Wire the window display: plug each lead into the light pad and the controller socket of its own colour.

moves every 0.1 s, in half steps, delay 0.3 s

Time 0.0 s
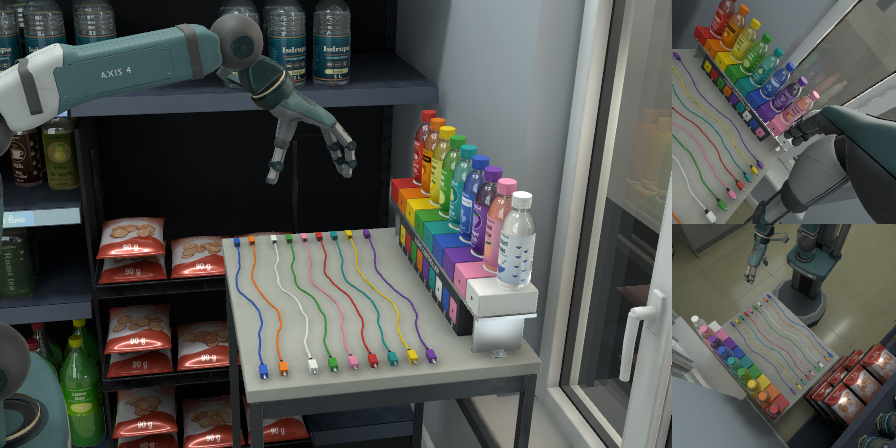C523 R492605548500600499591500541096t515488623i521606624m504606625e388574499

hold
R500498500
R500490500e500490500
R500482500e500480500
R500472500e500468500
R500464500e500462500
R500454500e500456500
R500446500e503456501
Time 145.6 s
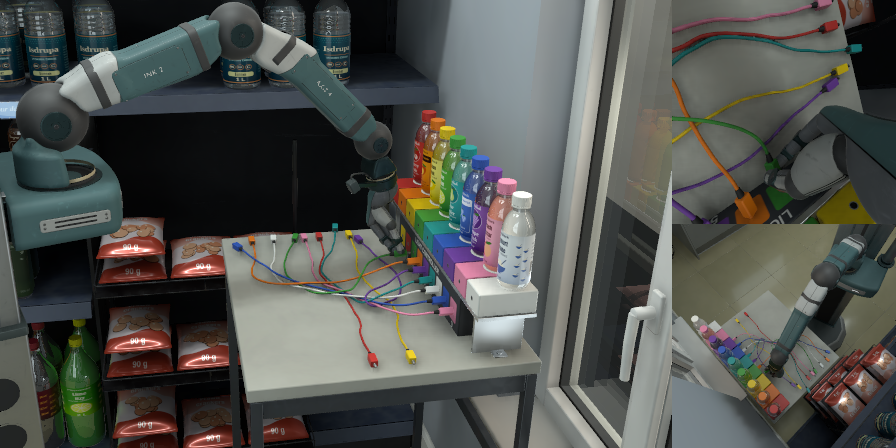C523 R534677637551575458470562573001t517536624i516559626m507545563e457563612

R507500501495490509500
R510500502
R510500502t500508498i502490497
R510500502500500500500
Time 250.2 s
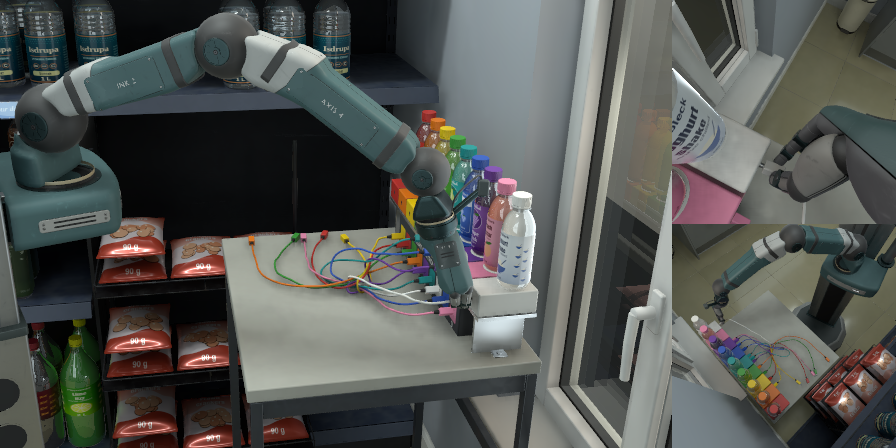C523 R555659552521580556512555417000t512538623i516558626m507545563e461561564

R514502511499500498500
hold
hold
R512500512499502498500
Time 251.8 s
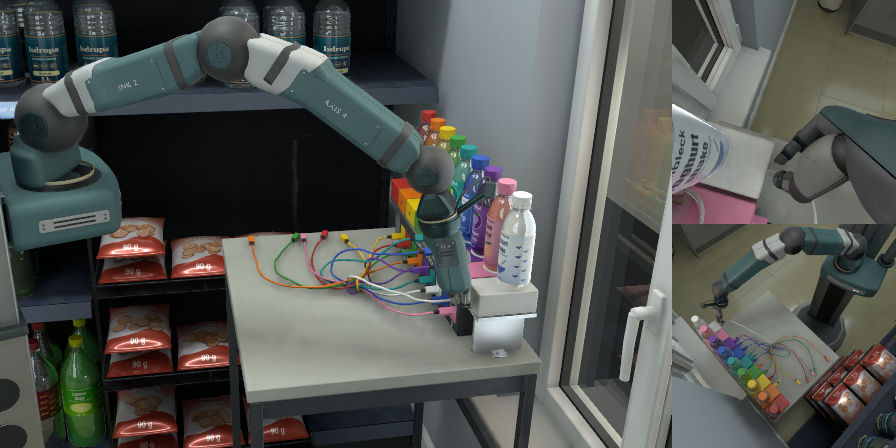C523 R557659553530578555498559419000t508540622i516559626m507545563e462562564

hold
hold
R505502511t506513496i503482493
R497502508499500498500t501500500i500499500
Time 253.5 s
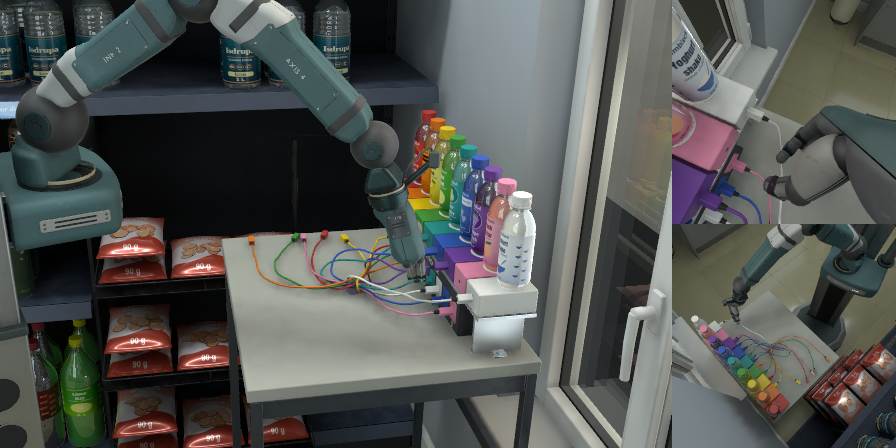C523 R538652565528578556511556418010t514530624i515566626m506543570e448539571

R424506595493462490500m500500502
R426508594493462490500
R427508591493462488500m500501502
R430508590493460488500
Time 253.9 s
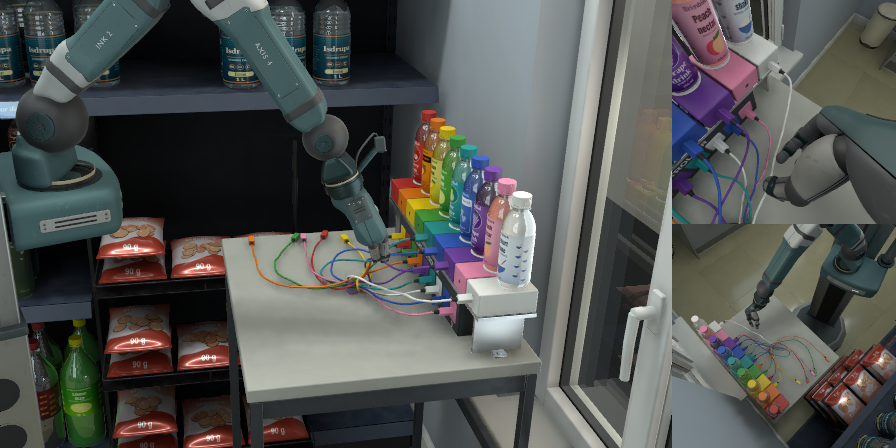C523 R520653585519579558538548421010t515529624i515565626m506543572e440530578

R432508589493460488500
R433508586493462488500
R433508586494462487500
R433508586494462487500
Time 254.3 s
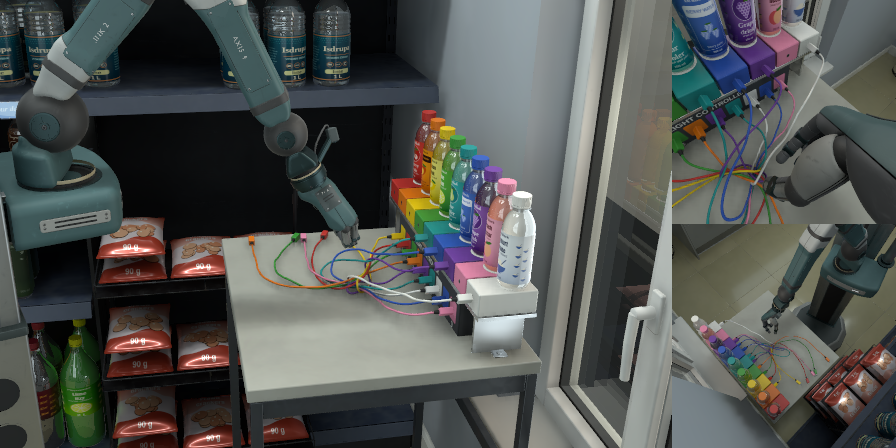C523 R504654602510581557562540432010t515529624i515565626m506543574e434525586

R434510584494462487500
R435510581494462487500
R437512580495462489500
R439514579497462488500
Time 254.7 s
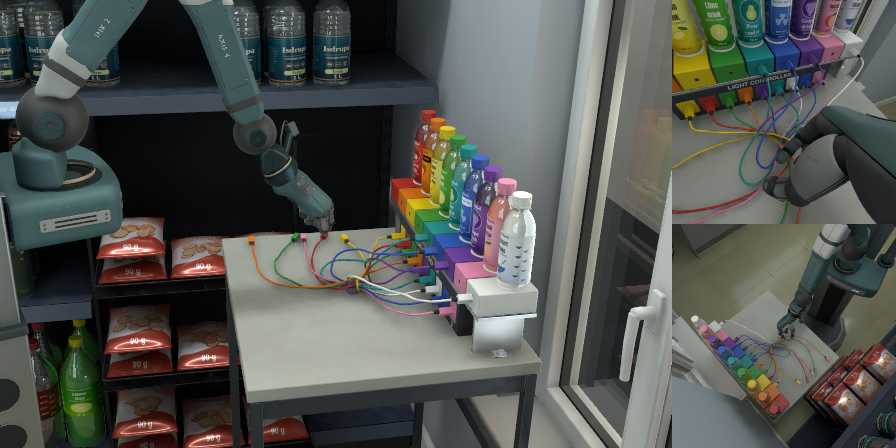C523 R493656617504583555579531448010t515529624i515565626m506544574e431524593

R440516577497464488500
R442518572497466488500
R444522566497466488500
R448528565499468487500
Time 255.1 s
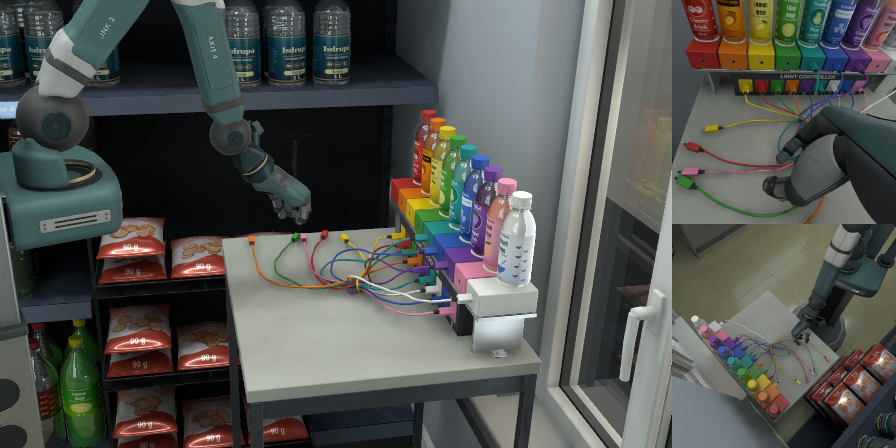C523 R479658632496586551593522470010t515529624i515565626m506544574e429525601

R449536564500468489500
R450548559500470489500
R452558554500472489500
R460554544499478494500
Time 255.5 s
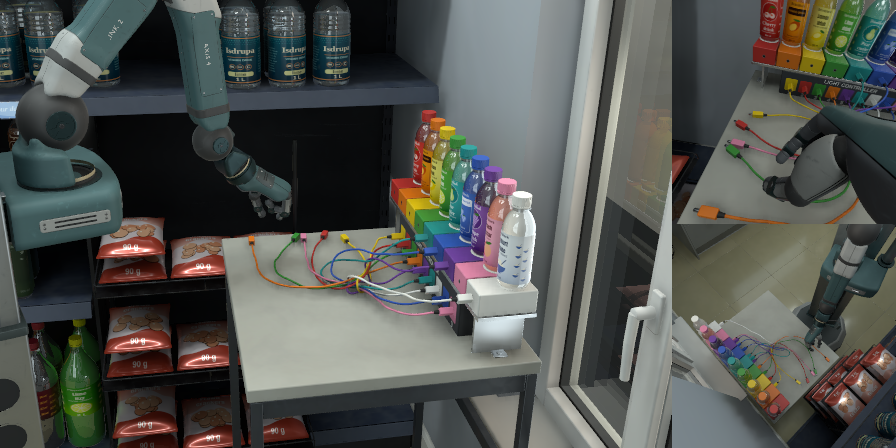C523 R468662645492588548599513494010t515529624i515565626m506544574e429529611

R471540533500484496500
R484520518501492497500
hold
hold
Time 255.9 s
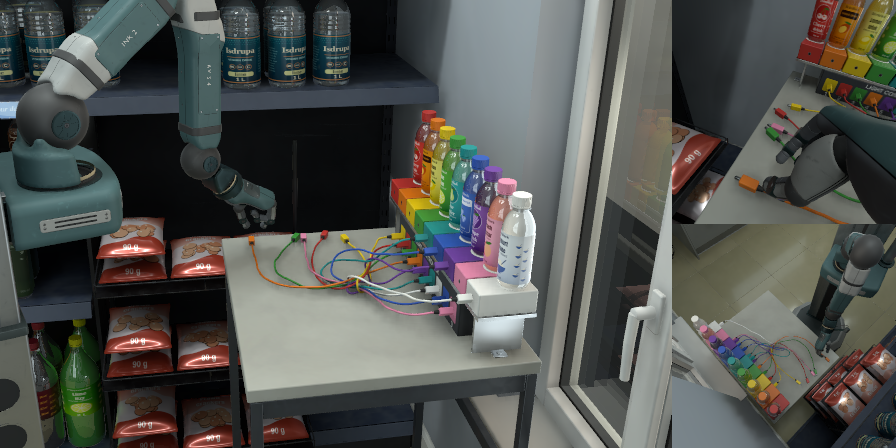C523 R458674657489589544599505516010t515529624i515565626m506544574e433539624

R500500500
R500502500
R502514504503502501500
R501526506505504502500
R501530506507504501500
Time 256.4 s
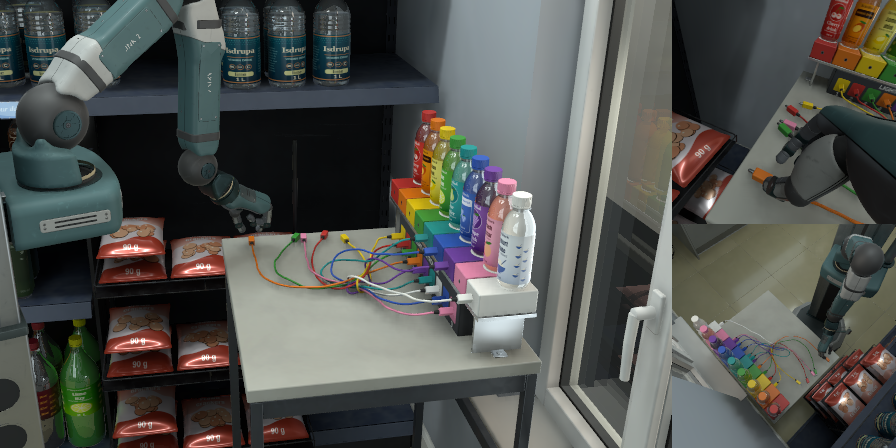C523 R456676660488589544598503519010t515529624i515565626m506544574e433542627

R500528504
R501524502
R501520502
R501514502
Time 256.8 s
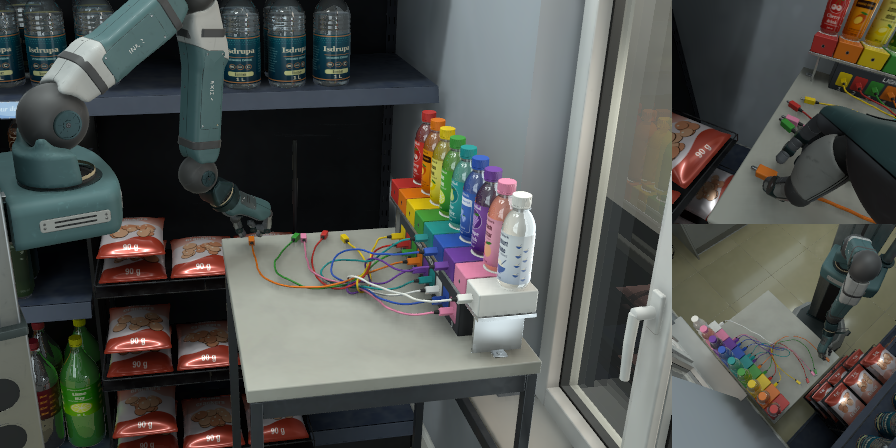C523 R456680661488588546598504517010t515529624i515565626m506544574e435547629

hold
hold
Rt500504500i500496500
hold
